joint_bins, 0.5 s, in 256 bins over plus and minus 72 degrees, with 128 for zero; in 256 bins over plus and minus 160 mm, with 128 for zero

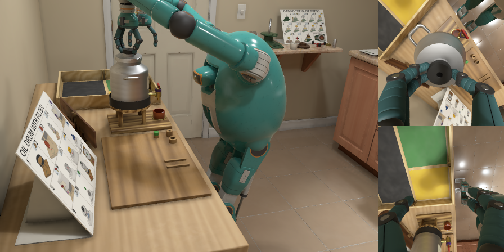R joints 111 98 -73 111 116 -104 -136, 363 -360 273, 0 -1 -100, -100 6 0, 108, tips 0 -63 145, 12 62 147, -12 62 146. L joints 125 33 -72 63 -68 107 -163, 479 -3 328, -1 0 -100, -71 71 1, 38, tips 0 26 145, 12 -29 146, -12 -28 146. Torso joints 472. Base. Camera 674 1483 683, -27 -87 -42, -96 28 4

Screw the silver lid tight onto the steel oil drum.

128 128 128 128 128 128 128 219 128 128 128 128 128 128 128 128 128 128 128 128 127 128 128 129 91 128 165 147 128 96 139 128 97 139 128 128 128 128
